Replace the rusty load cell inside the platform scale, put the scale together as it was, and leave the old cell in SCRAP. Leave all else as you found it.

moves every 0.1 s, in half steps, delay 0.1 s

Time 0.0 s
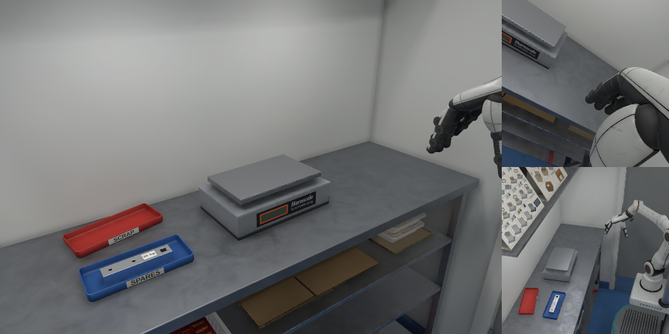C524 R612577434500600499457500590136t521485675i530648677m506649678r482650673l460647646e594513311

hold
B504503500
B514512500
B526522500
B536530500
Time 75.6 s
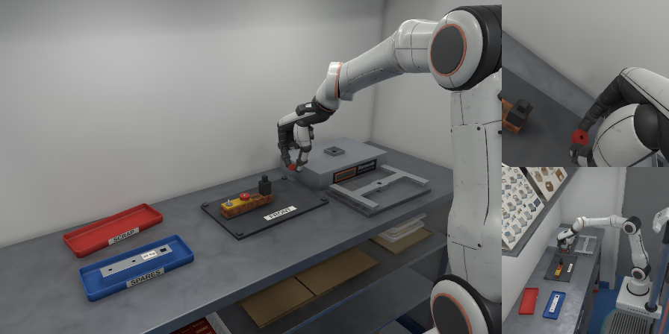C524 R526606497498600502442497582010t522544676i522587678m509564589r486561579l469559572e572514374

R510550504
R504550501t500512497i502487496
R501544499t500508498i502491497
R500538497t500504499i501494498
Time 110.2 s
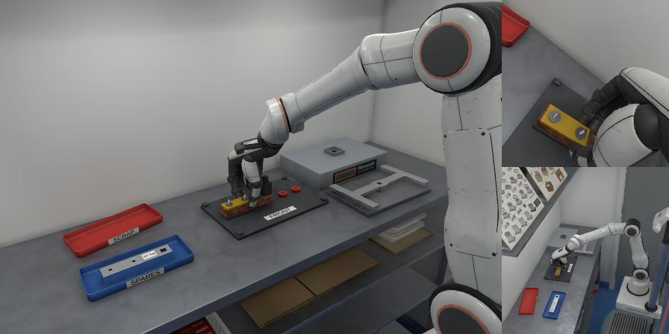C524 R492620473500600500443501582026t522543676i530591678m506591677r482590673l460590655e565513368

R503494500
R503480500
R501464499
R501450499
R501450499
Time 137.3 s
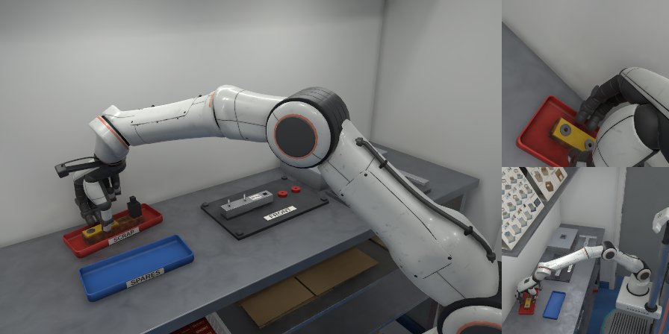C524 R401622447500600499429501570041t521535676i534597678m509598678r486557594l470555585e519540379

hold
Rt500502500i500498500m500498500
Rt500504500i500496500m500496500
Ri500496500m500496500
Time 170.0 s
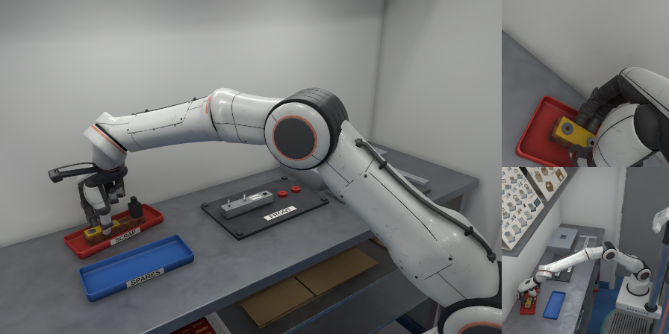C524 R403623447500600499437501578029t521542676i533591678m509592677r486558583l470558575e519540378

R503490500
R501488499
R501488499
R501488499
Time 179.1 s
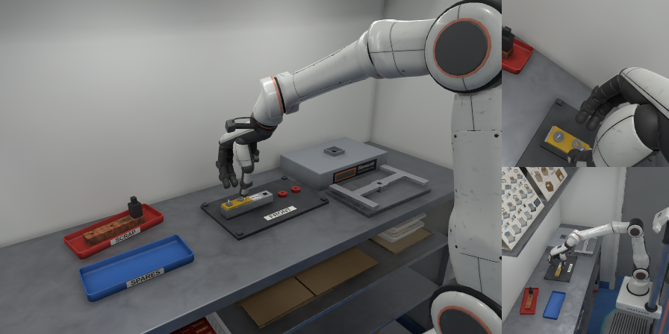C524 R486607468496600497443500582041t521535677i533597678m508597678r486557594l470555584e567512364

hold
hold
Rt500497501i500506502m500497498
Rt500483503i498521504m499481485
Rt500466502i493537502m499470462
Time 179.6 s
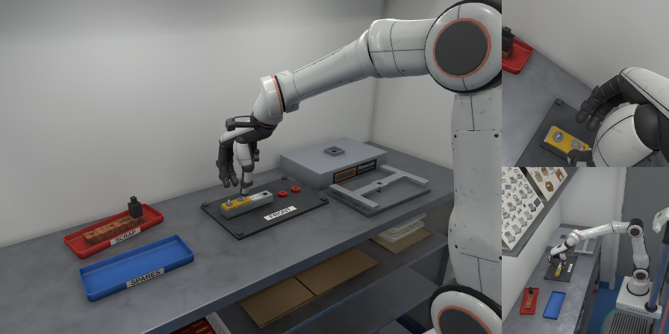C524 R486607469496600497443500582044t521533678i533601679m508595676r486557594l469555585e567512364

Rt500458497i492539497m500470440
Rt501467495i492528494m501488451
Ri494514496m501497476
Rm501499491
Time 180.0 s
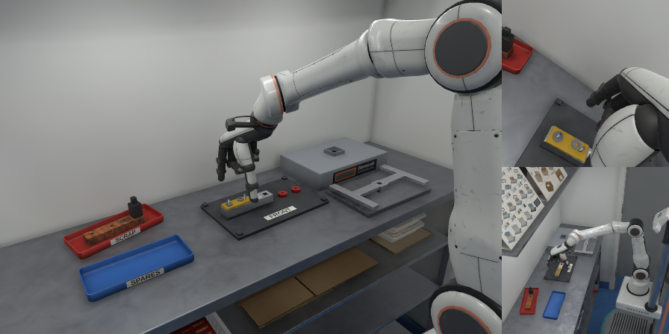C524 R486607469496600497443500582091t521491677i525643678m508562616r486557594l469555585e567512364

Rt500499500m501499494
hold
hold
hold
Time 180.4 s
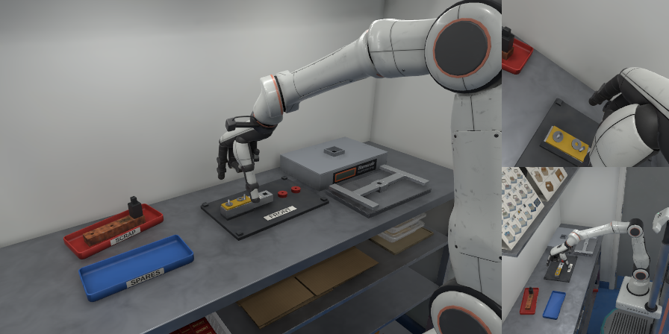C524 R486607469496600497443500582100t522484675i521649676m509562606r486557594l469555585e567512364

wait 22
R510498507503500500500t500504501i500491502
R518496513504498499500t500510501i500485502
R518498513504498499500t500515501i500484501
R514500508504500499500i500488500
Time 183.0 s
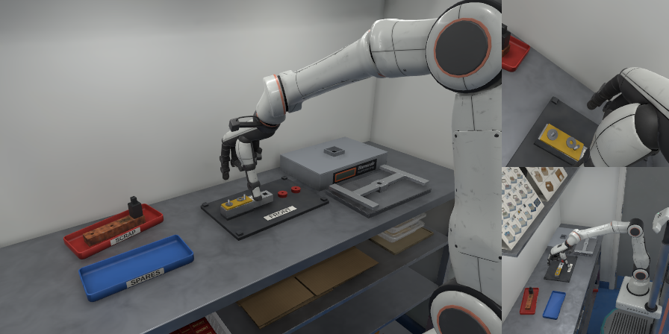C524 R488607471497600499442499582087t522490676i521636678m509562606r486557594l469555585e567512364

R513504507504500499500i500488500
R511506506i500488500
R508510506503500500500t499501498i500488500
R507512504t500508500i500488494
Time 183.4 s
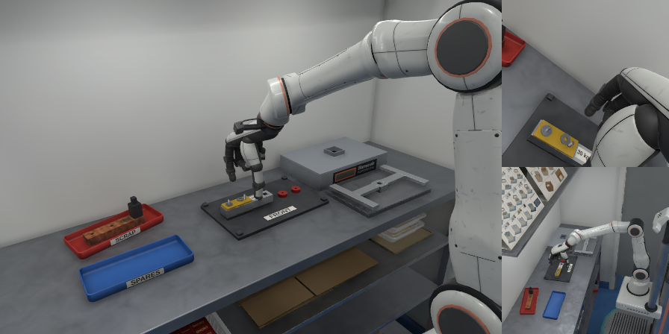C524 R491608472497600501442498582069t522501677i521620678m509562606r486557594l469555585e568512364

R504510501t500512500i500488487
R503508500t500512500i502488480
Rt500511500i502490485
Rt500510497i502490493
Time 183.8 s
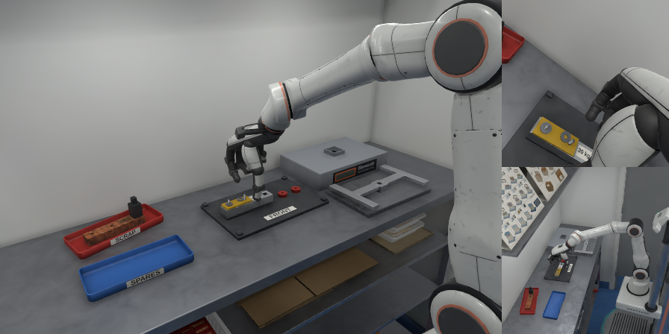C524 R491611473497600502442497582047t521514677i523602660m509562606r486557594l469555585e567512365

Rt500510490i501490498
Rt501511482i501495500
Rt501510482i500495500
Rt501510488i500496500
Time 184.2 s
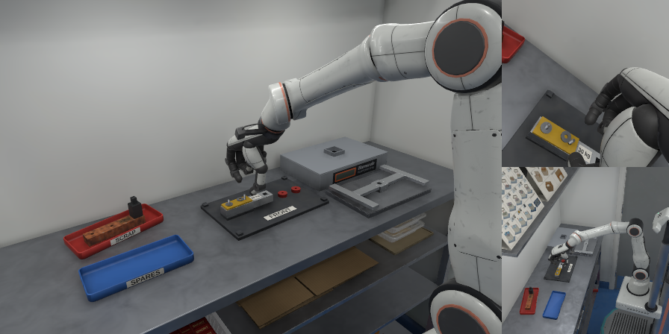C524 R491611473497600502442497582027t523529663i525592657m509562605r486557594l469555585e567512365

Rt501510495
Rt501508499
Rt501506500
hold
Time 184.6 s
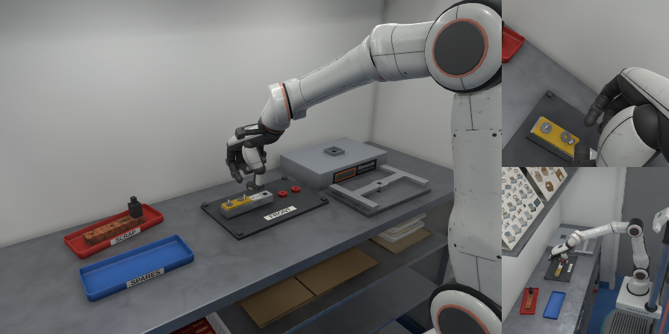C524 R491611473497600502442497582014t524539655i525589657m509562605r486557594l469555585e567512365

Rt500503500
Rt500499500i500499500
Rt500501499i500497499m500500498r500501498l501500498
Rt500502500i500499500m499500500r500501500l501500500
Ri500501500r500500501
Rr500500501l500500501
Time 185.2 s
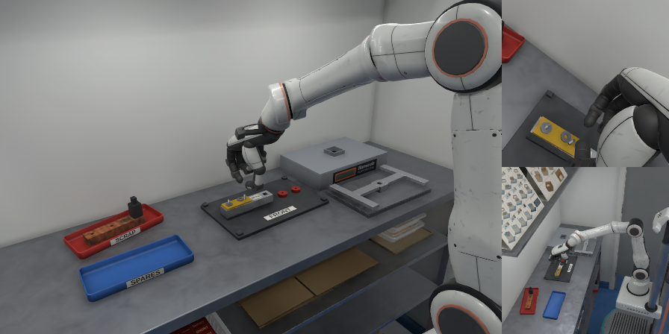C524 R491611473497600502442497582010t524543655i525587656m509562604r486557593l470555584e567512365

Rm500500501
hold
R500502497
R490514490501502499500
R482526484
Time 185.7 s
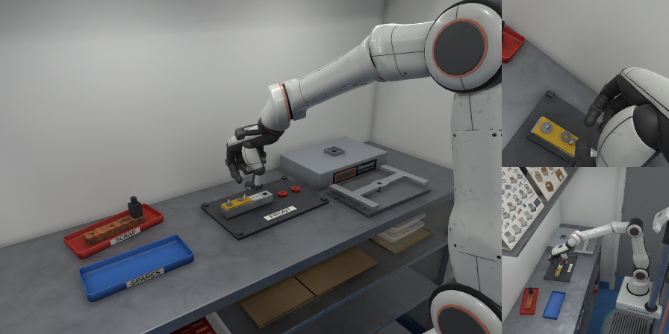C524 R491611473497600502442497582009t524545655i525589657m509561606r486557594l470555585e567512365

R486520486
hold
hold
R501498499
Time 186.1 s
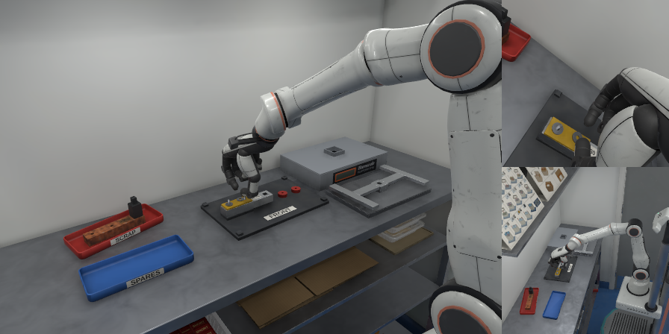C524 R488615471498600503443497582009t524545655i525589657m509561606r486557594l470555585e566512365

hold
R500500500
R501502501
R503506500
R501508499
R501508499
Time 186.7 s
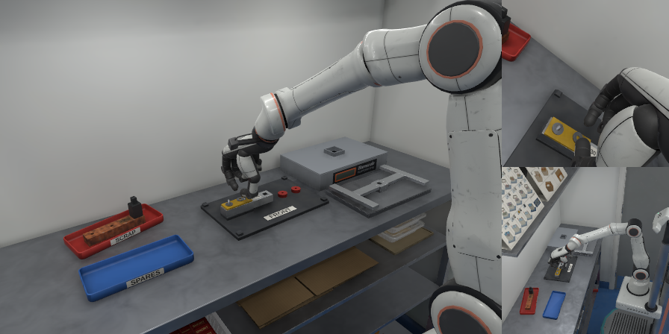C524 R488616471498600502443497582009t524545655i525589657m509561606r486557594l470555585e566512366

R501506499
R503506500
R501508499
R501508499
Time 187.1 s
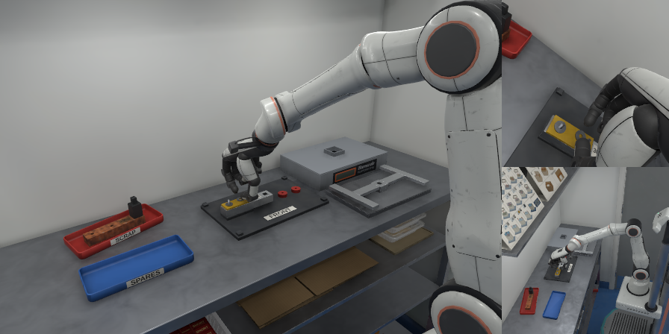C524 R488618471498600502443497582009t524545655i525589657m509561606r486557594l470555585e565512366

R501506499
R503506500
R503508500
R501506499
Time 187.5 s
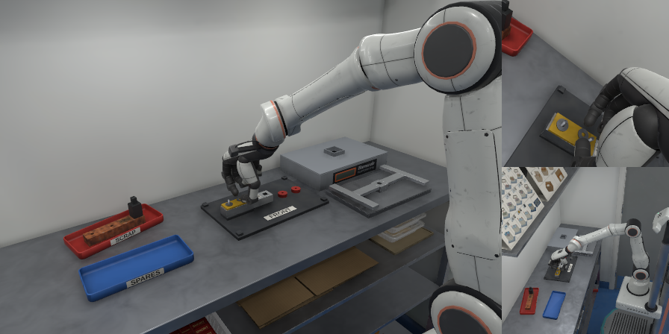C524 R488620471498600502443497582009t524545655i525589657m509561606r486557594l470555585e565513367

hold
R501500499
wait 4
R501500499
hold
R501502499t501500499
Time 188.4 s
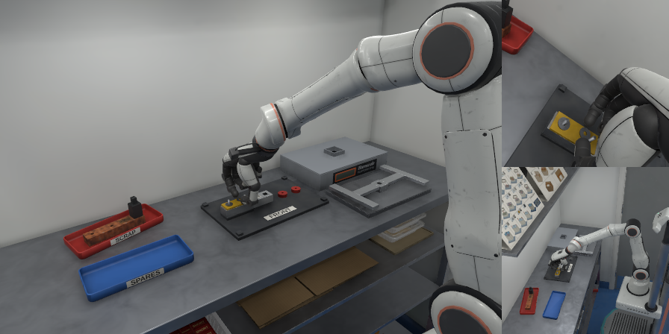C524 R488621471498600502443497582009t524545655i525589657m509561606r486557594l470555585e565513367

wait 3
Rt500499501
R501500499
R501502499
hold
Rt500499502
hold
hold
R503502500t500498502
hold
hold
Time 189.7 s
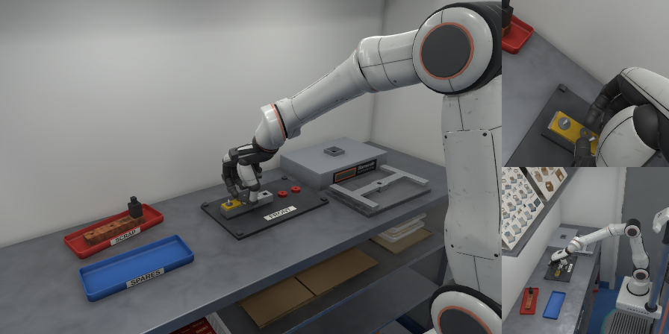C524 R488621471498600502443497582009t525545654i525589657m509561606r486557594l470555585e565513368

R501502499t500501501i500497500
Rt499504500i500495500
Rt500504500
Ri500499500
R501500499t500503500
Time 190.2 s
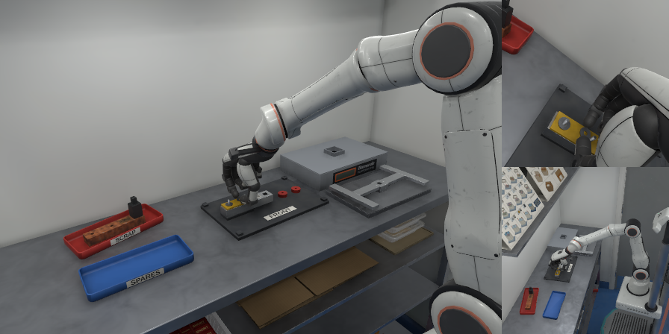C524 R488621471498600502443497582004t524548654i525586657m509561605r486557594l470555585e565513368

hold
R501502499t500503500
Rt500499500
Rt500500499i500497499m500501499r500500499l500500499
Rt501501499i501496498m500500495r500500496l501500496
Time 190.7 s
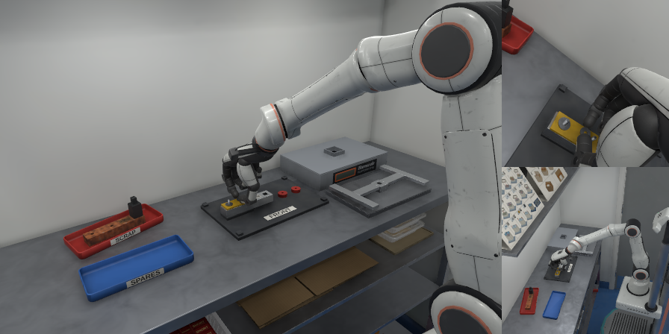C524 R488621471498600503443497582001t524551654i525587657m509561605r486557594l470555584e565513368

Rl501501496
Rm500500495r500500496l501501496
Rt500501500i500496499m500500495r500500496l501501496
Rr500500496
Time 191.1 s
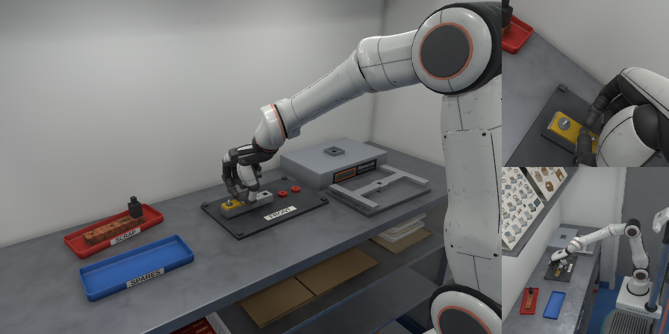C524 R488621471498600502443497582001t525551653i526586656m509562599r486557589l470556580e565513368

Rm500500496r500501496l500501497
R501496499m500500496r500501496l500501497
R503484497m500501496
R504470499t500502499r499501497l500501498
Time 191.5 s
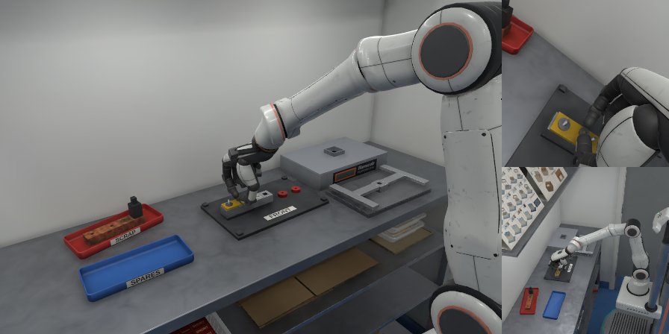C524 R488621471498600502443497582001t524551654i525585656m509562594r486558584l470558575e565513368

R503458500m500501499r499502498
R504456501t500502499i500499499m500500501r499502500l500500501
R514472500m500500503r500500502l501499502
R523492500r500500503l501499503
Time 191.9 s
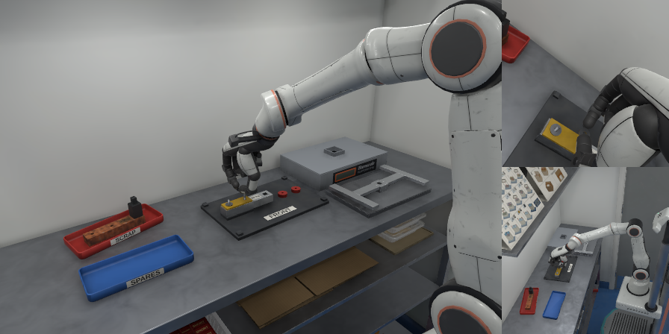C524 R489613471498600503443497582002t524550654i525585656m509563593r486560583l469558575e566512365

R517508500i500498500m500500503
R507516501
R503514500
hold
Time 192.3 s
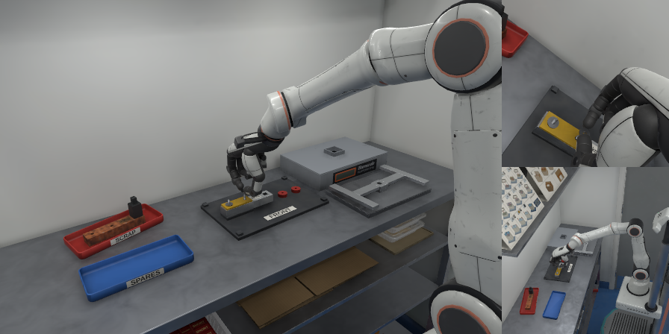C524 R491615471498600502443497582001t524551654i525585657m509562596r486559585l470557577e567512365

hold
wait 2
R501500499
R501502501
R501504501
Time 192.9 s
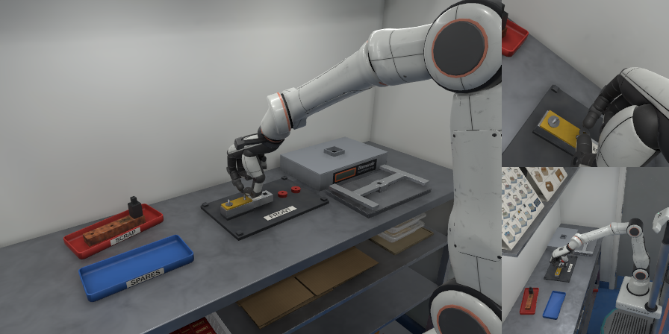C524 R491616471498600502443497582001t524551654i525585657m509562596r486559585l470557577e567512365

R503504500
R501504499
R501504499
hold
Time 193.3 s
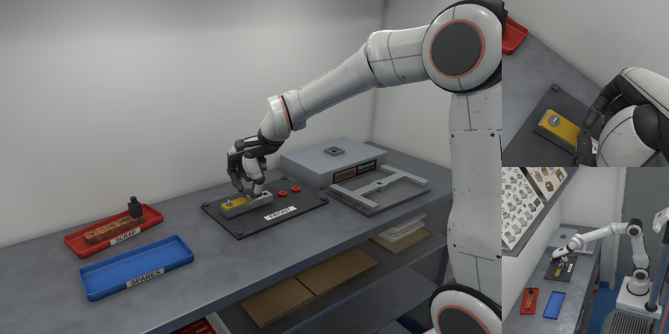C524 R491617472498600502443497582001t524551654i525585657m509562596r486559585l470557577e567512365

R503502500
R503502500
R501504499
R501504499m500500501r500499501
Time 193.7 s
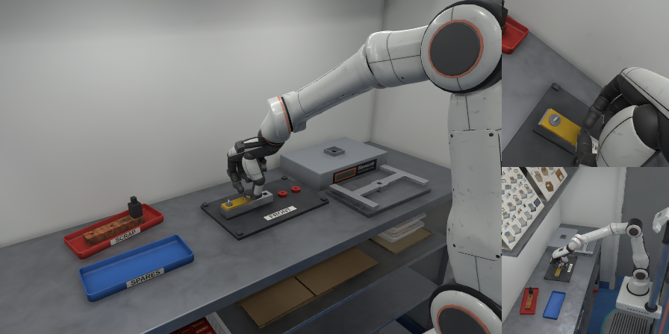C524 R491618472498600503443497582001t524551654i525585657m509562596r486559585l470557577e567512366

R503508497
R503510497t500501500
R501510499
R501494499
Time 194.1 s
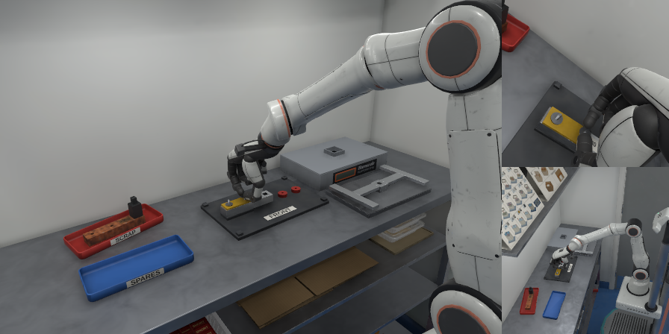C524 R491620472498600502443497582000t524552653i525585657m509562597r486558586l470557577e566512366

Ri500497499
Rr500500499
hold
hold
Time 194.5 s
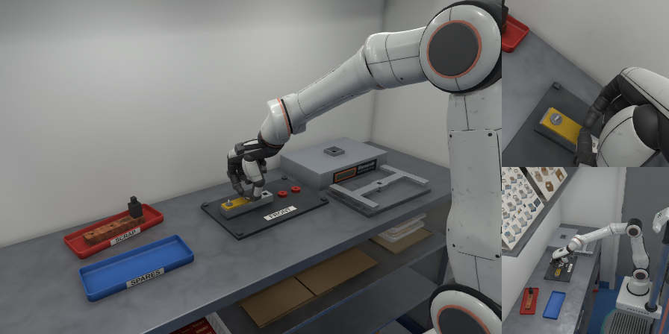C524 R491619472498600502443497582000t524552654i525584657m509562596r486558585l470557577e566512366

Rm500500499
hold
R503500500t500501500
R501500501
R499500499r500501499
R499498496t500502499l500500499
R503498494i501497499m500500499
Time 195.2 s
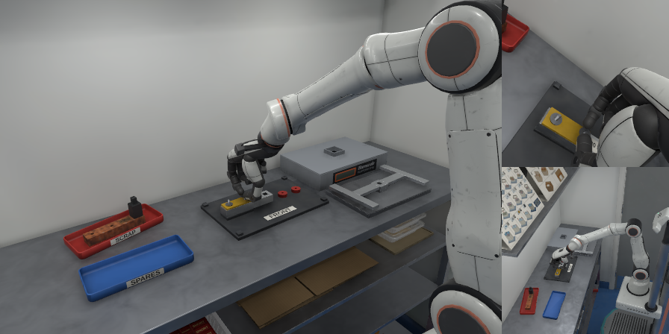C524 R491619472498600502443497582000t524551654i525584657m509562596r486558585l470557577e566512366

hold
R506498497t501502499i501496498r500500499
Rm500501499l501501499
R501498499t501502499m500501498r499501498
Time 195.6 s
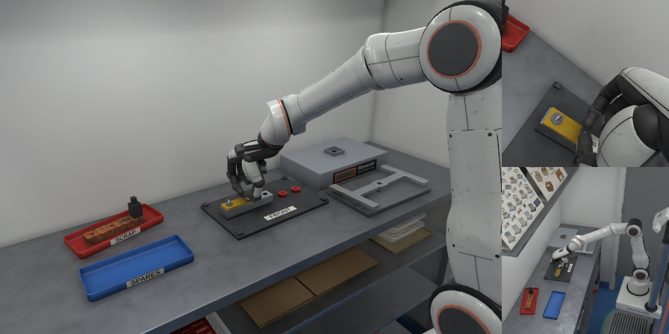C524 R491619471498600502443497582000t524552654i526584657m509562595r486559584l469557576e566512366

R504498499m500501498l500501498
R504498499m500500498r500501498
hold
Rr500500499
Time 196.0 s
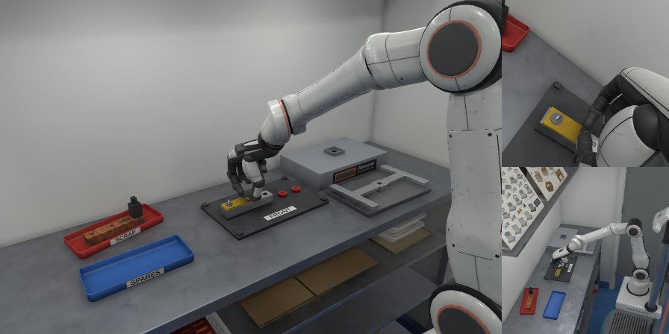C524 R491619471498600502443497582000t525553653i526584657m509563592r486560582l469559574e566512366

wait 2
R504488499
R506476497
R506474497
hold
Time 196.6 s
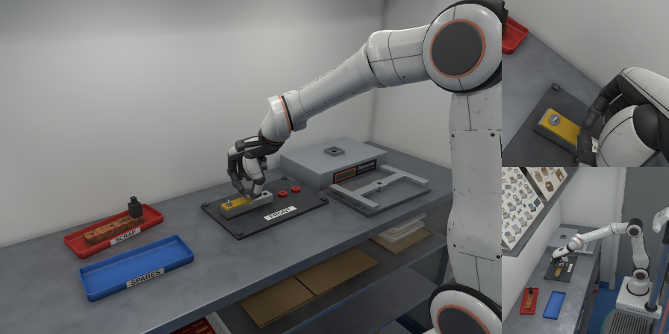C524 R492616471498600502443497582000t525552653i526584657m509563592r486560582l469559574e567512365

hold
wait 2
R500498500
R497500497501500501500
R496502496
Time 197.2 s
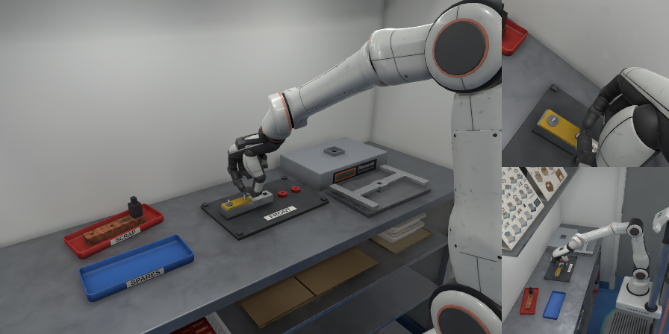C524 R492615471498600502443497582000t525552653i526584657m509563592r486560582l469559574e567512365

R497504497
R500504500
R501504499
R501502499
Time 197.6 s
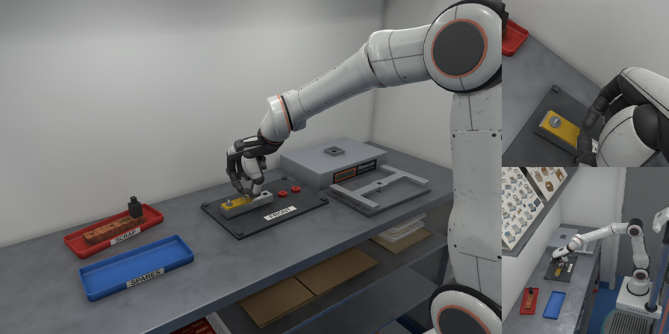C524 R491616471498600503443496582000t525552653i526584657m509563592r486560582l469559574e567512365

R501502499
R501504499
hold
R503504500
